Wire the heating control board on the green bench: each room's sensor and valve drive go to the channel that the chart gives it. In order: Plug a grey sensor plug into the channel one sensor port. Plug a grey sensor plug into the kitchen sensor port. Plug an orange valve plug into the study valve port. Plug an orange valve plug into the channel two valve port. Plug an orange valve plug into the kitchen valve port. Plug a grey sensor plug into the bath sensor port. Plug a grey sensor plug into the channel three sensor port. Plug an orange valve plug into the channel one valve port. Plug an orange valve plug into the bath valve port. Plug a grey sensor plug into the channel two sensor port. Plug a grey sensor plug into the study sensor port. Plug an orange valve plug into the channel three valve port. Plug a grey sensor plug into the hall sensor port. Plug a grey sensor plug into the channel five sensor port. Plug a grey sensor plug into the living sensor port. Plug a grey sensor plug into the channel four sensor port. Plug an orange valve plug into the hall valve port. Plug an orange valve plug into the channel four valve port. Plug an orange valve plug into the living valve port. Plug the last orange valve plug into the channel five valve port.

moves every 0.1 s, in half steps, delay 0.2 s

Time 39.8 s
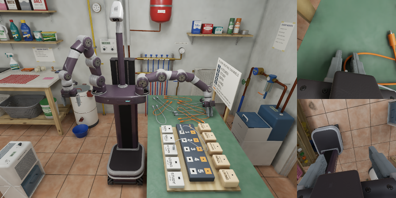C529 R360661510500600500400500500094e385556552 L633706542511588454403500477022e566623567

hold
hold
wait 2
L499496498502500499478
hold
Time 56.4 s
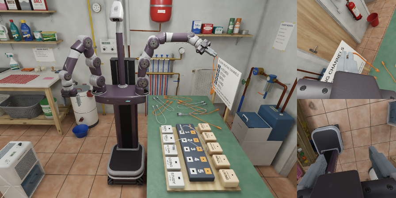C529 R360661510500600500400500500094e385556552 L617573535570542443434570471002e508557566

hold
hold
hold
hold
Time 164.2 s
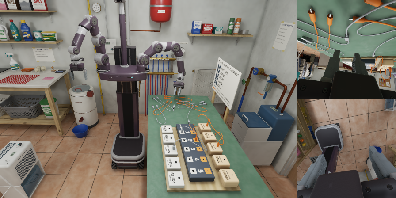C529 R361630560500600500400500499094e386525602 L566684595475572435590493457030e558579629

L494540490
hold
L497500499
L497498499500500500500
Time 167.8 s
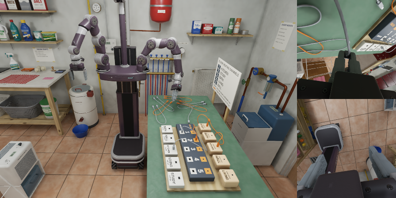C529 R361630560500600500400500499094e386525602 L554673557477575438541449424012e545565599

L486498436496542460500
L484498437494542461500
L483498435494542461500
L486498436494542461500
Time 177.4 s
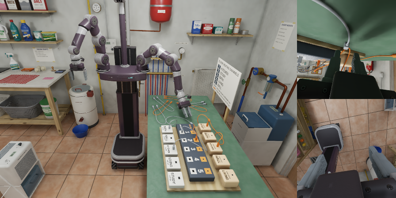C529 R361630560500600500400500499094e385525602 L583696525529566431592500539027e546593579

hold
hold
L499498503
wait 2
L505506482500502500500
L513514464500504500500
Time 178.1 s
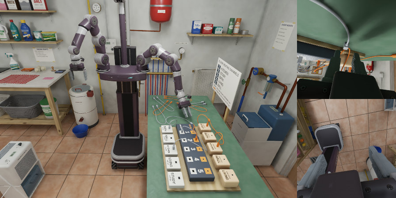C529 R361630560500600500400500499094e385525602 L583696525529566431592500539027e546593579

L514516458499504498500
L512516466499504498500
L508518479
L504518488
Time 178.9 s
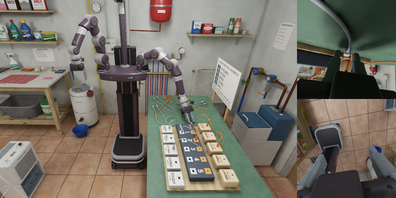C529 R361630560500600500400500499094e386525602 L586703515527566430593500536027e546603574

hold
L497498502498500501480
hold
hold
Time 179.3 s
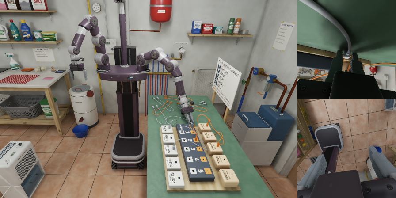C529 R361630560500600500400500499094e385525602 L587704515527566430593500536020e546604574

hold
L498492501
L498466504
L497434507
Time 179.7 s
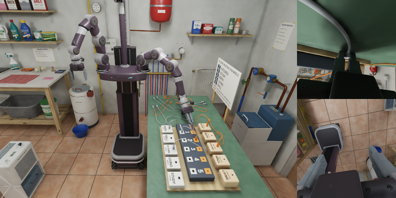C529 R361630560500600500400500499094e385525602 L587704515527566430593500536012e547604574

L495404508
L492386510
L491378513
L488380519
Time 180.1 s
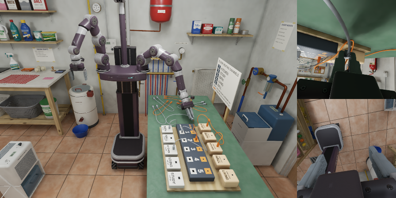C529 R361630559500600500400500499094e385525602 L586692516527566430593500536012e545592575

L480392539
Re501500502 L470408561e474404545
L458440583500502500500
L449468599
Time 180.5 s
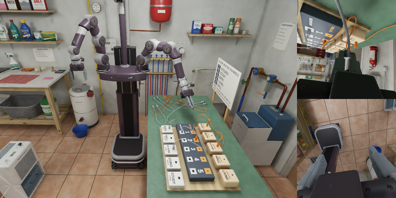C529 R361630559500600500400500499094e385525602 L583666522527566430593500536012e540570581

L445488608
L445496608
L446500602
L451500595
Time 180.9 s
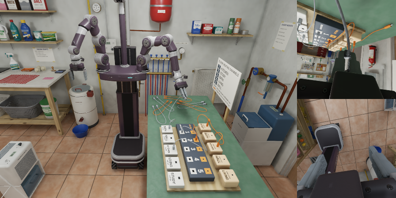C529 R361630560500600500400500499094e386525602 L573659543527565429593499536012e535558593

L458502580
L467500563
L480500536
L493500511
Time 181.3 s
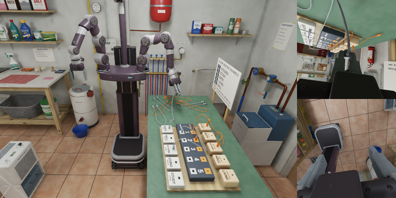C529 R361630560500600500400500499094e386525602 L563660562527565429593500535012e533555605

hold
hold
hold
hold
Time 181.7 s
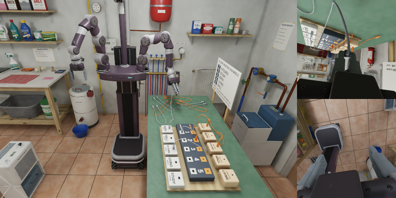C529 R361630560500600500400500499094e386525602 L562660565527566429594500535012e533554608

hold
hold
L498498501
B504500500
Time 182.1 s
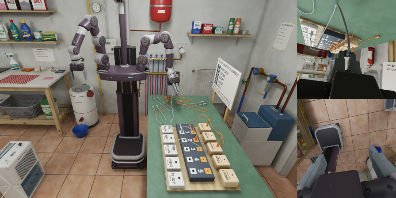C529 R361630560500600500400500499094e386525602 L562660565527566429594500535012e533554608

B511500500
B519500500
B526500500
B534500500
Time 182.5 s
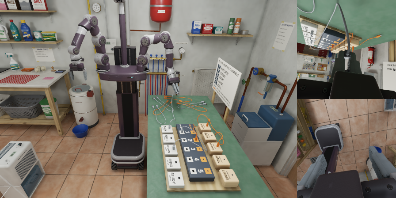C529 R361630558500600500400500499094e386525600 L562659563527565429594500535012e533554607

B541500500
B547500500
B553500499
B558500499
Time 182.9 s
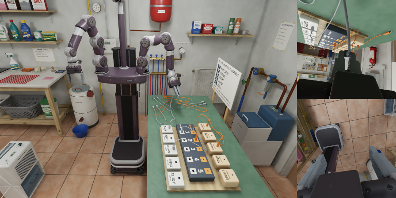C529 R361630542500600500400500499094e385525586 L562660547527566429594500535012e533554593

B563500500
B567500500
B570500500
B571500500
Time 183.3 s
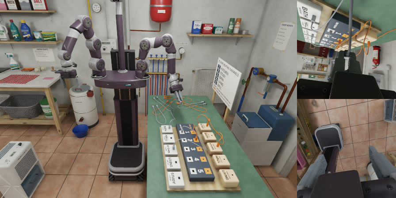C529 R361630521500600500400500499094e386525562 L562659525527566429594500535012e533554569

B573500500
B573500499
B573500499
B571500500
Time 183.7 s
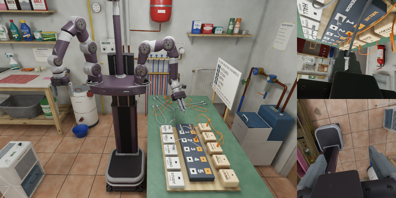C529 R361630486500600500400500499094e386525532 L562660491527566429594500535012e533554538

B568500500
B566500500
B562500500
B557500500
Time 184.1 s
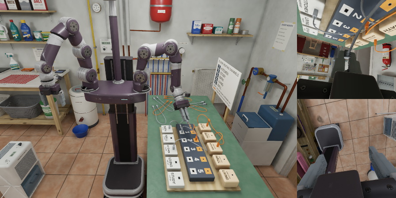C529 R361631456500600500400500499094e386525502 L562660460527566430594500535012e533554508

B551500499
B545500499
B538500500
B532501500
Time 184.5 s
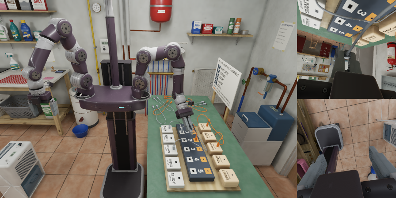C529 R361631432500600500400500499094e386525478 L562660436526566430594500535012e533554483

B525501500
B516500500
B508499500
hold
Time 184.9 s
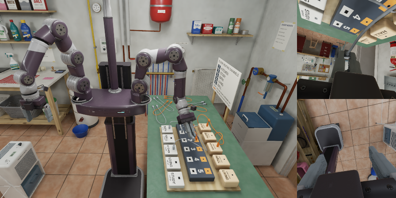C529 R361631421500600500400500499094e386525464 L562660425526566429594500535012e533554469

hold
hold
hold
hold
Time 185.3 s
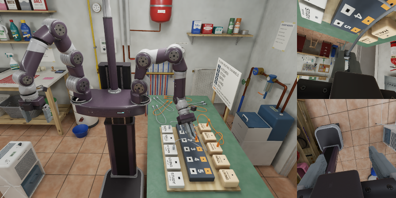C529 R361630420500600500400500500094e386525462 L562659423526566429594500535012e533554467

hold
hold
hold
L499504506514500500500
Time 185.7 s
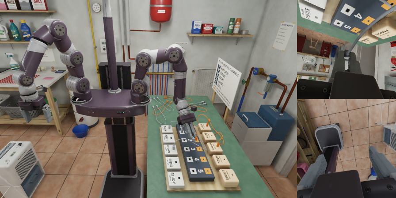C529 R361630419500600500400500499094e386525461 L562660423526566429594500535012e533554467

L500512507531502500500
L500516507543504501500
L498518508552504503500
L497518511556504503500
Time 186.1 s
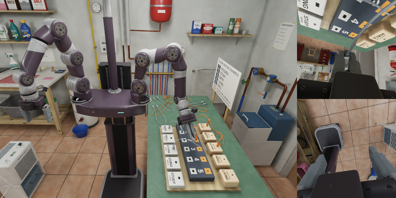C529 R361630420500600500400500500094e386525461 L562661424526573436594496534012e531552465

L499516513557506504500
L499514513554506506500
L499512513551506506500
L500512512549506507500
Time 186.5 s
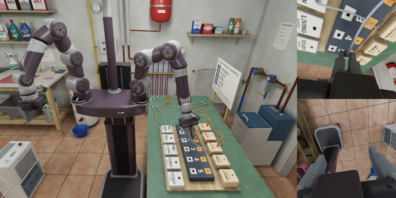C529 R361630419500600500400500499094e386525461 L562665426522592467595486527012e527547456

L500512512548506508500
L497516514551506510500
L494514513553506514500
L492510514555506515500
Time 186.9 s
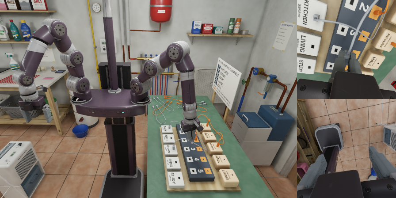C529 R361630419500600500400500499094e386525461 L562668429516599506597484516012e533545442

L492508514556508517500
L492506514554508518500
L496506512547506518500
L496512509537504514500
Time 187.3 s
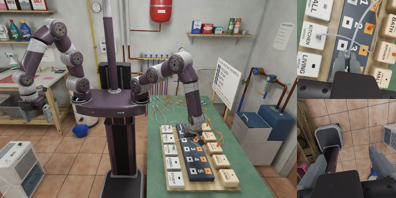C529 R361630419500600500400500499094e386525461 L561670432507592539599489506012e535555430

L498526508527502509500
L497544507518502505500
L499558506
L498558504
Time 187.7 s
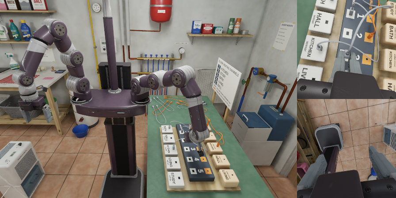C529 R361630419500600500400500499094e386525461 L560673433500578563600499502012e538568422

L499534503
hold
hold
hold
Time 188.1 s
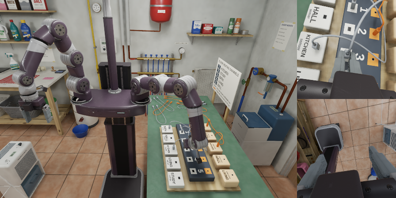C529 R361630419500600500400500500094e386525461 L560684433499575566600500501012e540579418

L498500504
L499506506503498501500
L498508508
L500508507
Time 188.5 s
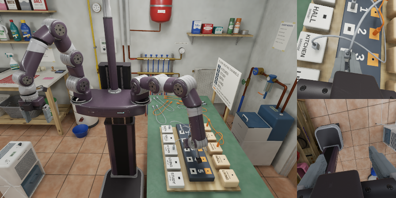C529 R361630419500600500400500499094e386525461 L560684434500576565600500501012e540579418

L499508510
L498506508501500502500
L498506504
L498508501
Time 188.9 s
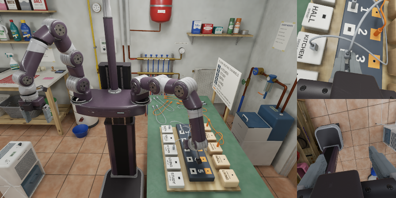C529 R361630419500600500400500499094e386525461 L560687435499575566600500502012e541581418

L498508501
L498508501
L499510503
L498512504
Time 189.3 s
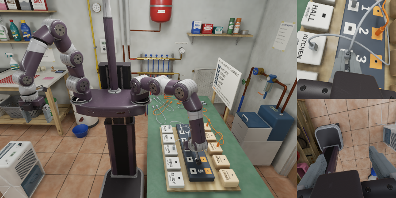C529 R361630419500600500400500499094e386525461 L560689435498574567600501502012e541583418

L498512504
L497510502
L497512502
L498514504
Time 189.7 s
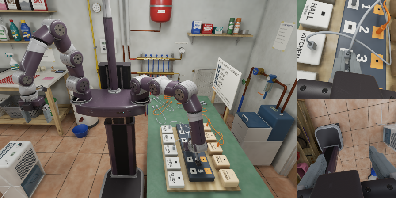C529 R361630419500600500400500499094e386525461 L560690435499574567600501502012e542585418

L498516504
L497514502
L497514502
L501500502500500500500
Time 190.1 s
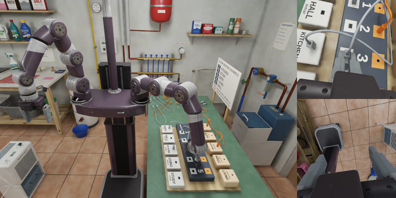C529 R361630419500600500400500499094e386525461 L560691435499574568600500502012e542586417

L499500503498500501500
hold
hold
hold
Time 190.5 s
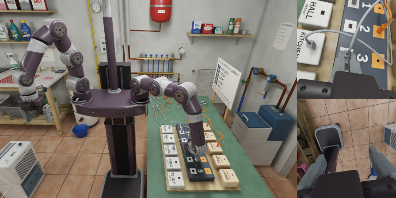C529 R361631419500600500400500499094e386525461 L560691435499574568600501501012e542586417

hold
L498500501497500499515
L497500502
hold
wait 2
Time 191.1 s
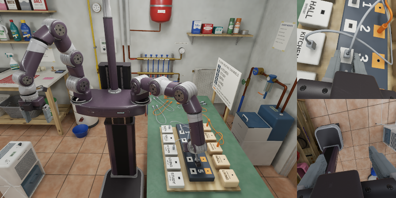C529 R361630419500600500400500499094e386525461 L560692435499574567600500501027e542586417

L501476490
L502444473
L505410471
L510386482501498497500
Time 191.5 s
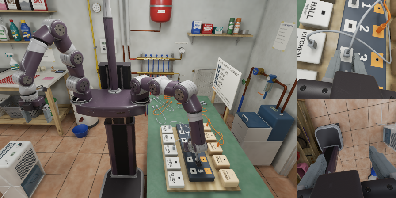C529 R361630419500600500400500499094e386525461 L561689433499575567600500501027e541585417

L519386500500490493500
L532404517501480483500
L545436531502470473500
L554466537501464464500
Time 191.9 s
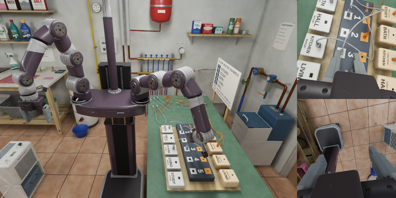C529 R361630419500600500400500499094e386525461 L563669430499575566600498504027e537569421

L559486538499460461500
L561494540499458458500
L557498542499456458500
L555500546499456458500
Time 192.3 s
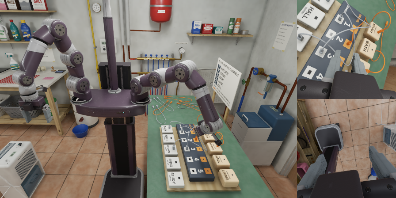C529 R361630419500600500400500499094e386525461 L576660437501576565590472532027e541564428

L554500549499458458500
L554498551500458455500
L552498552500458455500
L548498555499458458500
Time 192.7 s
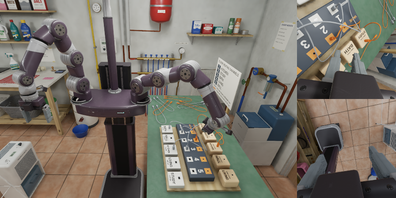C529 R361630419500600500400500499094e386525461 L588661446502576565563448557027e547566434

L548498557499456458500
L547498560498456456500
L544498562500458455500
L542498563500458455500
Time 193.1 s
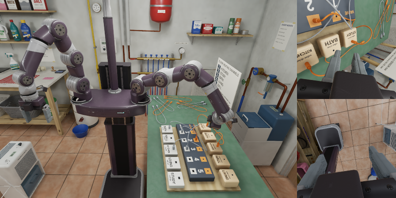C529 R361630419500600500400500499094e386525461 L599661457504575566524435572027e552568441

L539498565500458455500
L538498568498458456500
L535498570499458458500
L533498571501458457500
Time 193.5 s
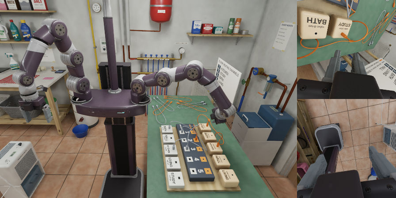C529 R361630419500600500400500499094e386525461 L608661471507574567479435573027e557570448

L530498573500460455500
L528498575500460455500
L525502577500458455500
L520506577500458455500
